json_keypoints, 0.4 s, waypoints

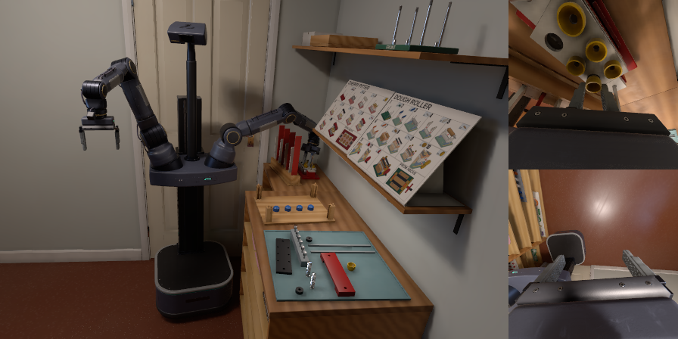R 363 -398 350, 0 0 -100, 0 -100 0, 110. L -8 718 86, 19 -28 -94, 82 58 0, 29. Base. Camera 1690 -176 772, -88 29 -37, 28 96 7
{"right": {"points": [362.9, -398.3, 469.7, 362.8, -333.3, 349.7, 362.7, -463.3, 349.7]}, "left": {"points": [-31.2, 751.2, 199.1, 12.0, 732.1, 86.1, -27.9, 703.9, 86.2]}, "base": [0.0, 0.0, 0.000]}

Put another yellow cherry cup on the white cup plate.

{"right": {"points": [363.0, -398.7, 469.7, 362.8, -333.6, 349.7, 362.7, -463.6, 349.6]}, "left": {"points": [-31.5, 750.8, 191.1, 8.4, 729.4, 78.1, -24.9, 705.9, 78.2]}, "base": [0.2, -0.1, 0.000]}
